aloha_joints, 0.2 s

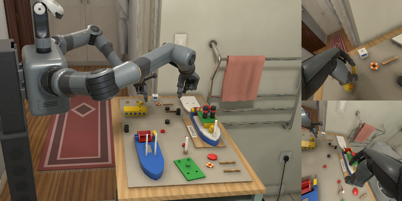R joints 85 94 -71 104 116 -61 -1, 582 -294 1150, -11 10 -99, 84 54 -4, 22, tips 17 20 123, 26 73 125, 6 44 75, -13 40 66. L joints 87 53 -102 111 62 -88 164, 591 165 923, 23 -10 -97, -21 -98 5, 13, tips 17 -25 123, 25 -64 125, 6 -45 66, -13 -41 58. Torso joints 666. Base. Camera -43 -1426 1711, 35 83 -42, 93 -37 4
[1.519, 0.931, -1.778, 1.934, 1.076, -1.539, 2.863, 0.13, 0.017, -0.025, 0.123, 0.025, -0.064, 0.125, 0.006, -0.045, 0.066, -0.013, -0.041, 0.058, 1.482, 1.634, -1.231, 1.823, 2.028, -1.067, -0.014, 0.23, 0.017, 0.020, 0.123, 0.026, 0.073, 0.125, 0.006, 0.044, 0.075, -0.013, 0.040, 0.066, 0.666, 0.000, 0.000, 0.000]

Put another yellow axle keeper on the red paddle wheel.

[1.556, 0.997, -1.808, 2.015, 1.021, -1.474, 2.761, 0.00, 0.017, -0.032, 0.122, 0.024, -0.057, 0.123, 0.006, -0.045, 0.065, -0.013, -0.041, 0.058, 1.481, 1.634, -1.231, 1.823, 2.028, -1.066, -0.015, 0.23, 0.016, 0.020, 0.123, 0.026, 0.072, 0.125, 0.006, 0.044, 0.074, -0.013, 0.040, 0.067, 0.666, 0.000, 0.000, 0.000]
